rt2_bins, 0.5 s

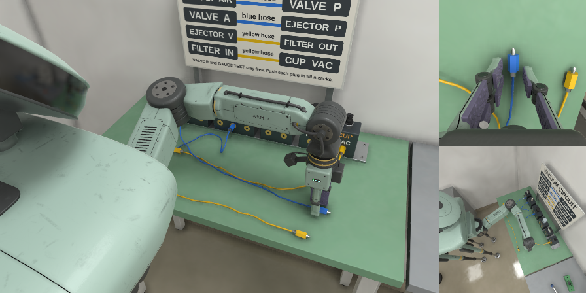R 596 -287 26, 0 -5 -100, -100 1 -1, 28. Base. Camera 5 -347 699, 67 37 -65, 43 -90 -6

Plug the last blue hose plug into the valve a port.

0 128 127 123 129 129 128 194 128 128 128
